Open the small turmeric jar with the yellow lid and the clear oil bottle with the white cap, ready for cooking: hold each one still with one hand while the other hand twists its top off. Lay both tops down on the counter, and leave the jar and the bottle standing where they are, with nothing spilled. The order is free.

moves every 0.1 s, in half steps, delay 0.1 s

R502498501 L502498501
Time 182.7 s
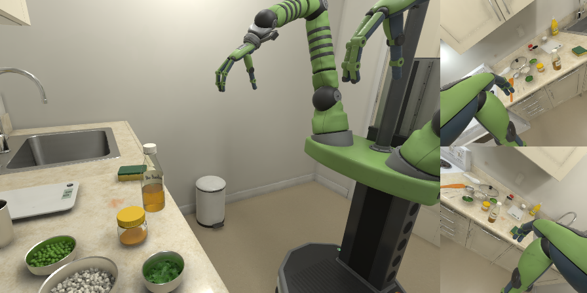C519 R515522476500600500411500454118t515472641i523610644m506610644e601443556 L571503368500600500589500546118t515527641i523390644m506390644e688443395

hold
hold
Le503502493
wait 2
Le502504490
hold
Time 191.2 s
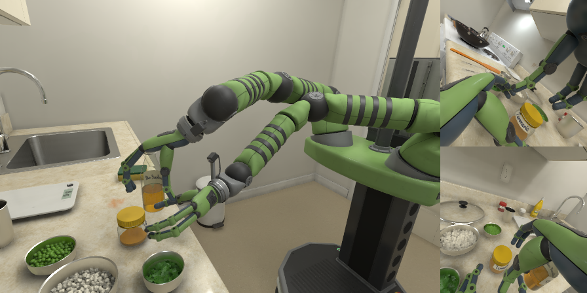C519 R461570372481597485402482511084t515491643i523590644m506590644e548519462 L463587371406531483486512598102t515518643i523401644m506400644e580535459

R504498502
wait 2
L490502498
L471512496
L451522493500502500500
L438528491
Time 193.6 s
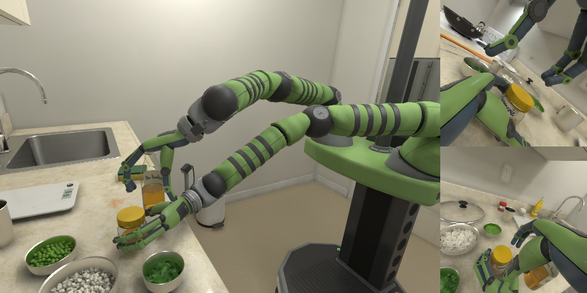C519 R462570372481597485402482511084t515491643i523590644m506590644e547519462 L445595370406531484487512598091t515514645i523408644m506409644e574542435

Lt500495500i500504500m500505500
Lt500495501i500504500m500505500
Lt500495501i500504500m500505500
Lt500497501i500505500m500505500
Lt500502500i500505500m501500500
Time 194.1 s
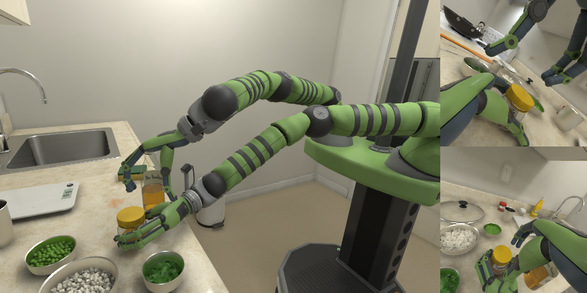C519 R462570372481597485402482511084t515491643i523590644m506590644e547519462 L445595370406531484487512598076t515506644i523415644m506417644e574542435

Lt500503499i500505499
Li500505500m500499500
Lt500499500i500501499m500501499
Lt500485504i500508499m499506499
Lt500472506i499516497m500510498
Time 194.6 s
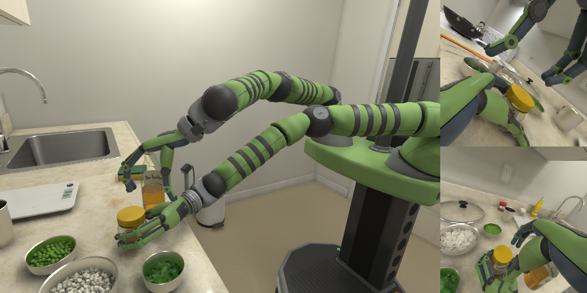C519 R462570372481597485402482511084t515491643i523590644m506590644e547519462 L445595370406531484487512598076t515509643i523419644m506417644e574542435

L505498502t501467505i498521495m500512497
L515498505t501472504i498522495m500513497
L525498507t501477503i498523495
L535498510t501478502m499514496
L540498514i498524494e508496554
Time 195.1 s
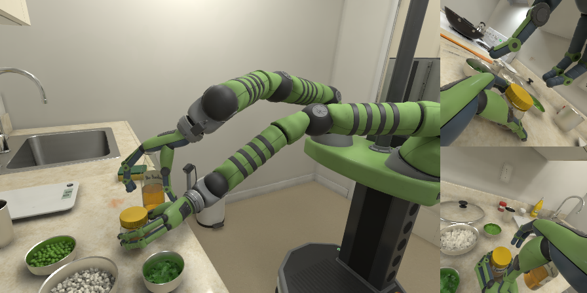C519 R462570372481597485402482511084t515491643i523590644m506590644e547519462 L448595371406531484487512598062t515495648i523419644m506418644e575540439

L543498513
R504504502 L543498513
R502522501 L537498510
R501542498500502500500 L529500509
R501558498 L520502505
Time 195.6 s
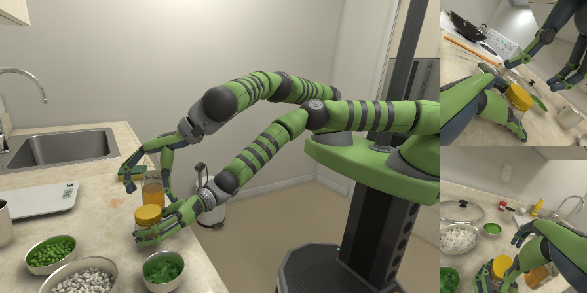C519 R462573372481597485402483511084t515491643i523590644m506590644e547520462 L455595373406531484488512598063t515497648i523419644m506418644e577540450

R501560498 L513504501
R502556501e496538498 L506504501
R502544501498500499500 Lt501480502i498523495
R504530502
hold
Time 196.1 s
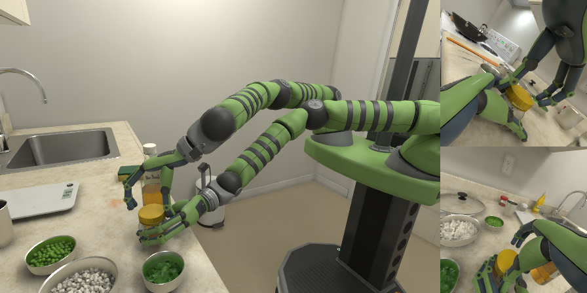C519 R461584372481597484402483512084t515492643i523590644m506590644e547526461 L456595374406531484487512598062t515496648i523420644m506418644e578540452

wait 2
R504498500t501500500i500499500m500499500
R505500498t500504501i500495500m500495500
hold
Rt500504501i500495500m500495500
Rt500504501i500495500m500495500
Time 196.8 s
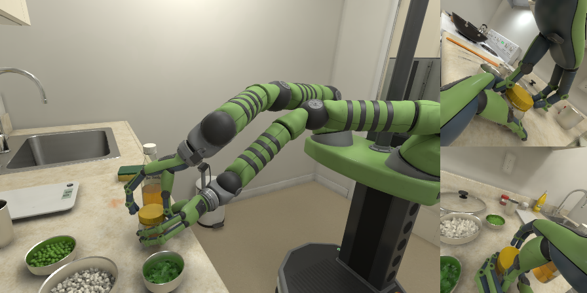C519 R462584371481597484402483512076t515495644i523586644m506586644e547527461 L456595374406531484487512598061t515495648i523420644m506418644e577540451

Rt500504501i500495500m500495500
Rt500499500i500495500m500495500
Ri500495500m500495500
Rt501504501i500497500m500499500 Lt500483501m500514497
Rt501518504i499491499m500496499
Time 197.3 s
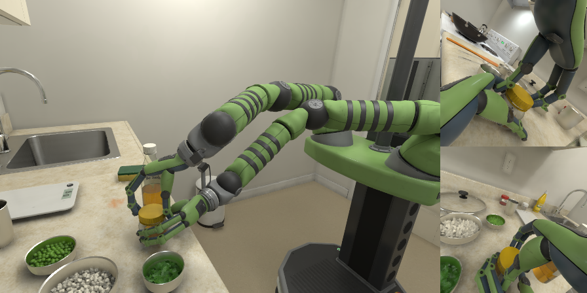C519 R461584371481597484402483512069t515495644i523580644m506580644e547527461 L456595374406531484487512598062t515495648i523420644m506418644e577540452

Rt501530504i499484497m500493498
Rt501531503i499481495m500490497
Rt501529502i499478495m500487497
R501500503500498500500m500486497
R501500503500488500500t501528502
R503500503500478500500i498478495 Lt501482501
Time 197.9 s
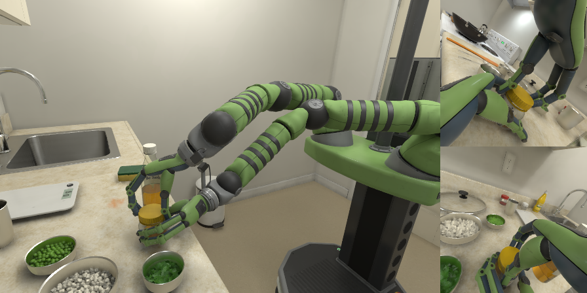C519 R462584371482597484402483512061t515503646i524579644m506579644e546526461 L456595374406531484487512598063t515497648i523420644m507418644e577540451

R500500504500462500500
R500500504500450500500
R500500504500440500500 Lt500481502m499512497
R500500504500432500500t496529502m501488497
R501500503500428500500e452510572
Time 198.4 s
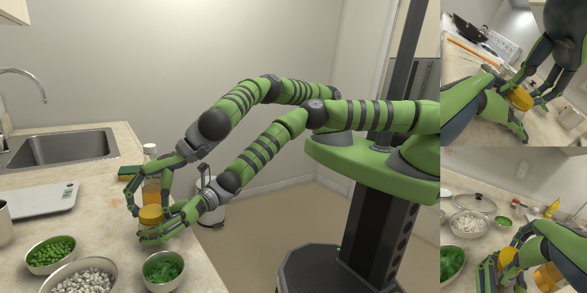C519 R461584372486597480403483485061t519503647i523579644m505578644e538520474 L456595373406531483486513598065t516499647i523420644m506418644e577539451

R499500502498428499500
R498500504498432499500t495528502
R497500503497438501500
R497500503497448501500
R497500503497456501500
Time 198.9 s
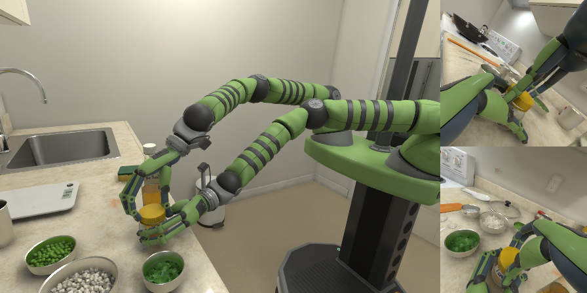C519 R462584372497597477419484444060t513504647i524579644m506579644e531525484 L456595373406531483487513598065t515499647i523420644m506418644e577540451

R499500502498470499500
hold
L502502501502502501500
R501502503501496503500
hold
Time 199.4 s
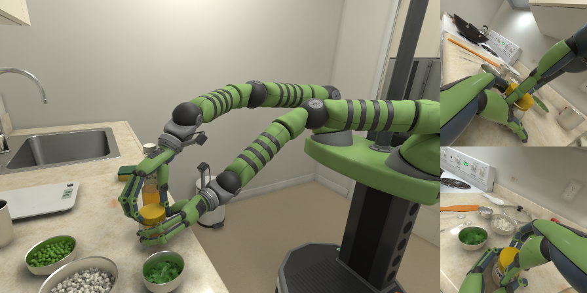C519 R462584372501597475428484432060t516504647i524579644m505579644e530529484 L456595373406531483486513598064t516498647i523419644m506418644e577539451

hold
hold
Rt498513501i499489498m501494498
Rt500499500i500499500m500499500 Lt499483501
R502500501t500499502i500501500m500501500
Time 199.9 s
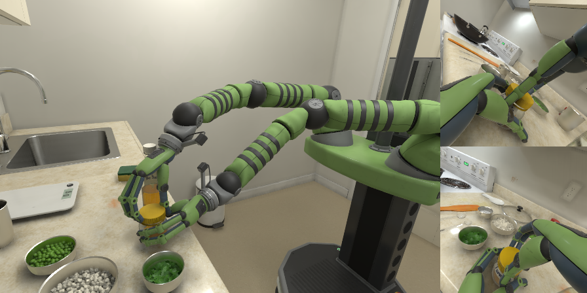C519 R461584372501597475428483432061t518503647i524580644m506580644e530528484 L456595373406531483486513598064t516498647i523419644m506418644e577539451

R502500501
hold
Li498522496m500512498
Rt497499500
R502498501
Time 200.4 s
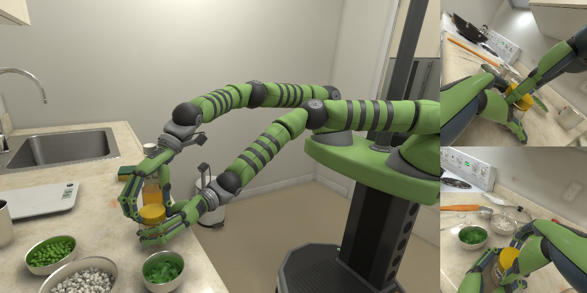C519 R461584372500597476429483432061t518504650i524580644m505580644e530529484 L456595374406531483487513598065t514499646i523420645m507418645e577540451

R502498501500504500500t496499500m500499500
R502500501498510499500t496498499
R504500502499520497500
R504500502497530497500
R505498502498542495500
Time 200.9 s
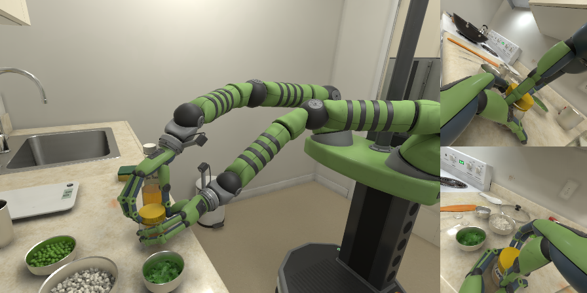C519 R461584372500597475423484438062t515504649i524580644m505580644e531527484 L456595374406531483487513598065t514499646i523420645m507418645e577540451

R506498501494554493500e514470480
R507498499493566492500t499498500 Lt502482502
R507496499491576491500t500497500i500499500
R507496499490582493500t501500500
R506496501489582495500t502503498
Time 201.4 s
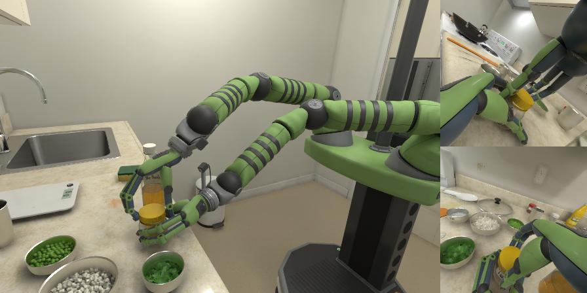C519 R462584372494596472403487478065t514501649i524581644m506581644e535520478 L456595374406531484487513598066t515500646i523420645m507418645e578540452

R507496499491578496500t502506498e543518430
R507496499490572498500t501506499
R505498498490566498500t501507500
R504498500492558498500t502508500i499498499
R504500500494544499500t502509500i499497499
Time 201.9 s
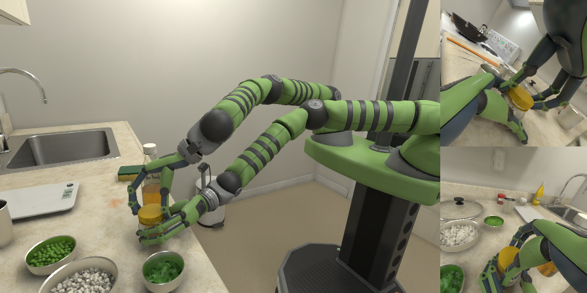C519 R462584371482594471404490528064t513502646i524582644m506581645e543524466 L456595374406531484487512598066t515500646i523420645m507419645e577540451

R504498500497528501500t504510501m500498499
Rt506510502i499495500m500496499
Rt507510502
Rt508510502i499493499m499495499
Rt509511502m499494499
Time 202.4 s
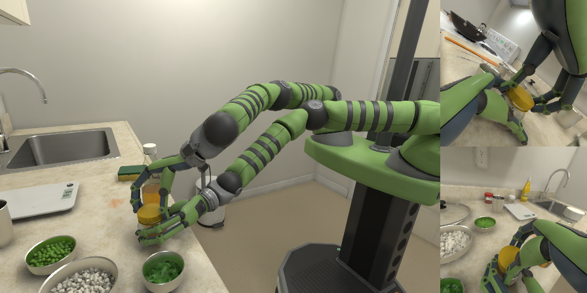C519 R462584371478594472408490538063t512505645i524583645m506583645e547526461 L456595374406531485489512599066t515501646i524420645m507419645e578540452

Ri499492499
R502500501498502499500t509512503m500493499
Rt510513503i498491499m500493498
hold
Rt510513502i498490499m500492498
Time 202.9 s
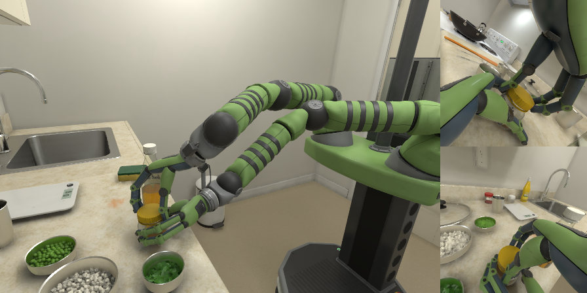C519 R462584371479594472408490538062t515505647i524582644m506582644e547526461 L456595373406531486489512599066t515501646i524420645m507419645e578541452

Rt509514502i498490498 Lt503481503i497521495
Rt509514502 L505504502
Rt509515502i498489498
Rm499492498
Rt509516502i499488498m499491498
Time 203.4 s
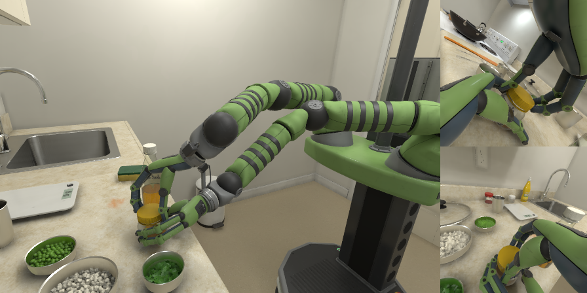C519 R462584371479594472408490538061t516506647i524582644m506581644e547526461 L456595373406531486489512599066t516500646i523421645m507419645e578541452

hold
Ri499487498
Rt509517501m500491498
hold
Rt509518502i498486498
Rt509519502m500490498 Lt501480502i498519496m499510497
hold
Ri498485497
Rt508520501i498484497
Rt508520502m500489497
Rt505513501i498488497m500491497
R500498500t501507501i499493499m500495499
R496498498t499508501
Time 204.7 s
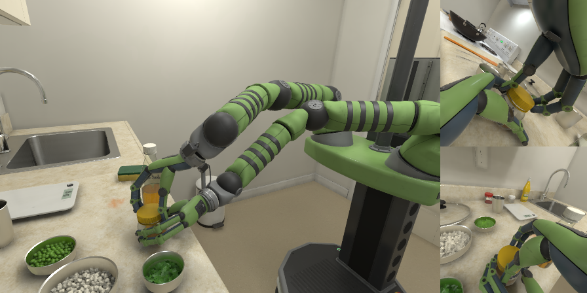C519 R462584371478594472408490538061t516505646i524582644m506581644e547526461 L456595373406531486489512599067t516501646i523420645m507419645e578541452

R496498500498490499500t500511502i499491499
R496498500498472499500t502512502
R496498505498452499500t504512502i499492499
R495498506500436500500t504511502 Lt500481503i497521495m500511497
R495500506500426500500
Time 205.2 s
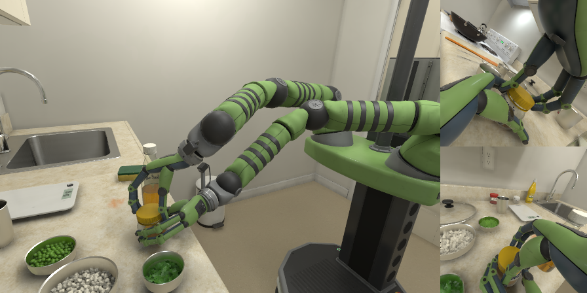C519 R461584371483594469403491524062t515504646i523582644m505581644e541522469 L456595374406531485488512598066t517500646i523419645m506418645e577540451

R493498506498422499500
R494498504498426499500e456516572
R495498502498430499500 Lt498482502i498522495
R496498500497438501500
R496498500497446501500
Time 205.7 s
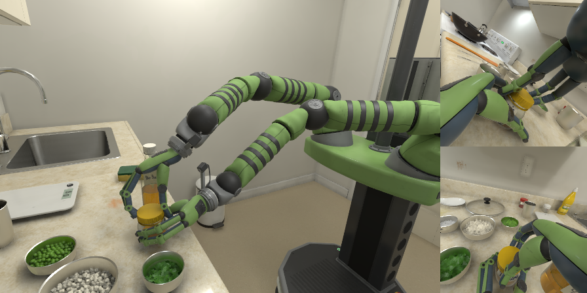C519 R461584372499594466403491479063t517503646i523581644m505580644e533521481 L456595374406531484487512598064t517498647i522419645m507418645e577540451

R496498498497460501500
R498498499
hold
hold
hold
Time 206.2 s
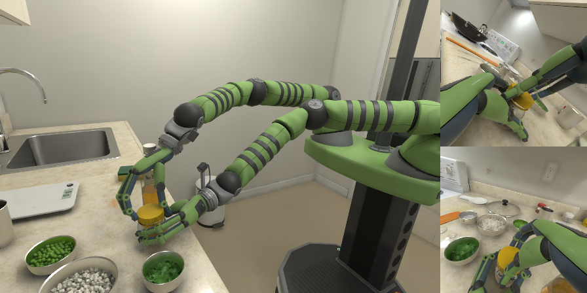C519 R460584372508594466411491456063t517503646i523581644m505580644e531527484 L456595374406531484487512598063t517497647i522419645m507418645e577540451

Rt499512501i500495499m501498499 Lt497483501i499522495
Rt500505501i500498500m500499500
Rt500500501i500501500m500501500
Rt501500500
Rt501500500i500502500m500502500
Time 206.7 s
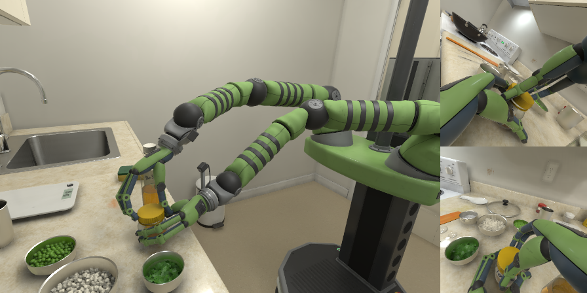C519 R460584372508594466411491455066t516499646i523581644m505580644e530527484 L456595374406531484487512598064t515498646i523420645m507418645e577540451

Rt501500500i500503500m500503500
Rt500499500i500505500m500505500
Rt499496499i500505500m500506500
Rt499496499
Rt499496499m501502500
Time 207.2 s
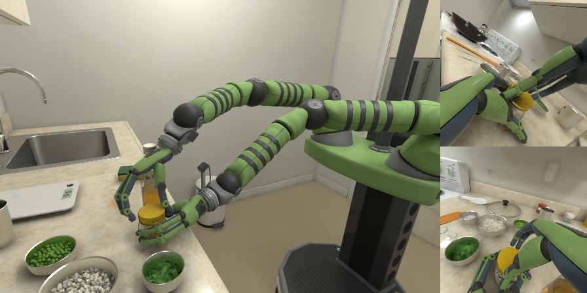C519 R460584372508594465411491455076t516495644i523587644m505586644e530527484 L456595374406531484487512598064t514498646i523420645m507418645e577540451

Rt499499499 Lt501482502
R504498500500504500500t499501500
R504498500500510500500
R504498500500520500500t500501500
R506498501500532500500
R507498499500544500500e515476476
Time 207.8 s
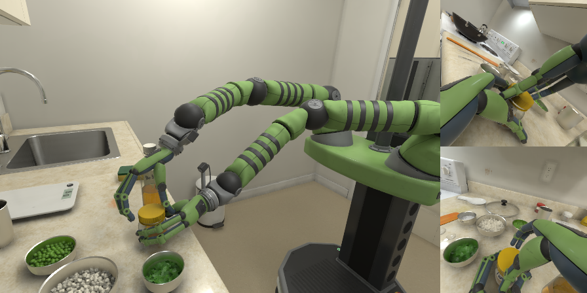C519 R460584372506593465408491461078t515494644i523587644m506587644e531524484 L456595374406531484487512598064t514498647i524420645m507418645e577540451

R510496498500554500500
R510498498502564501500
R508496497501570503500
R508496497501570503500 Lt502482502
R508496497501568503500
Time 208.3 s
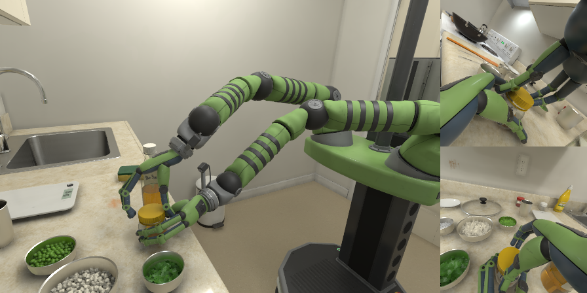C519 R461584372492593465400491500078t515494644i523587644m506587644e537520475 L456595374406531484487512598064t515498647i524420645m507418645e577540451

R506496496501562503500
R507498494502554501500
R507498494500540500500
R506500496500524500500t506500501
hold
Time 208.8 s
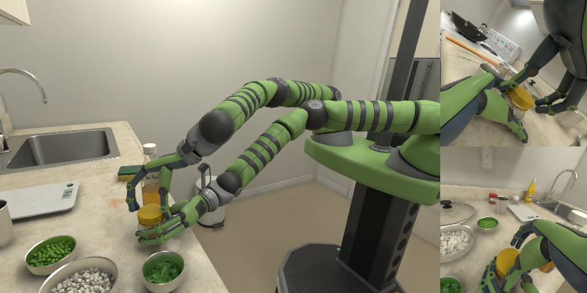C519 R460583371479594471407491536077t509495643i523587644m506587644e547526461 L456595373406531485488512599064t516498647i524420645m507418645e577540451

R505500498t509499501
Rt510500501
R506500496t511500500
Rt507498500i500496500m500496500
R507500494t505498500i500495500m500495500
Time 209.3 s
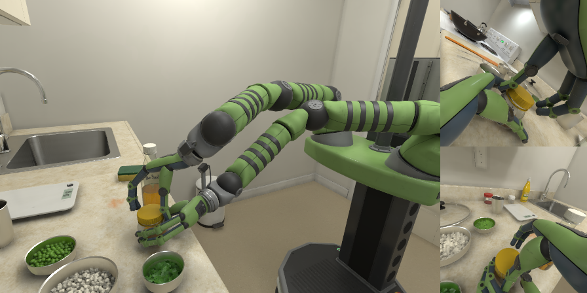C519 R460584372478594472408490538076t511495644i523587644m506587644e548526460 L456595373406531486489512599064t516498647i524420645m507418645e577541451

R508500493t504498500i500495500m500495500
Ri500495500m500495500
Ri500495500m500495500
Ri500495500m500495500
Ri500494500m500494500
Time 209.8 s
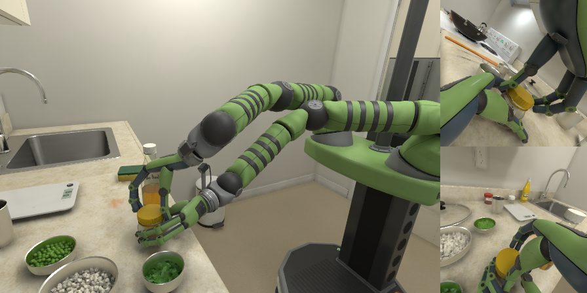C519 R460583371478594472408490538067t509496644i523578644m506578644e548527460 L456595373406531485488512599064t516498647i524420645m507418645e577541451

Ri500494500m500494500
Ri500499500m500494500
R509502495498492499500t506499500i500499500m500499500
R509502495498478499500t506504501i499496499m500499499
R508502497498460499500t506507502i499493498m500498498e450470567
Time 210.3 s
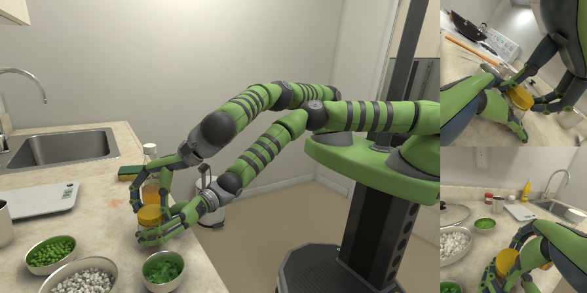C519 R460583371479593471407490535064t510496644i523576644m506574644e546525462 L456595373406531485488512599064t516498647i524420645m507418645e577541451

R507502499498442499500t504510503i499491498m500496499
R504502500498430499500t502509502
R503500499499422497500t500509502
R501502498499420497500t499508501
R501502498499424497500
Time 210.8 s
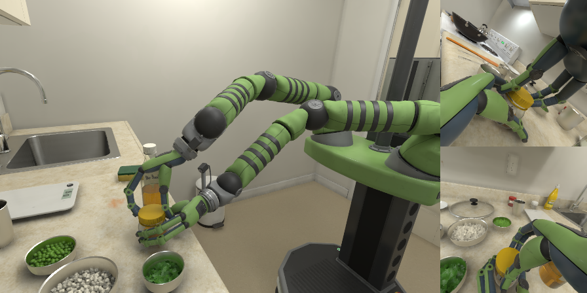C519 R461584371494594466401491492063t512497645i523576644m506574644e535520478 L456595373406531484487512598064t516497647i524419645m507418645e577540451

R502502496498432499500
R502500496498442499500
R503500497497458501500
Rt500507502m500495499
hold
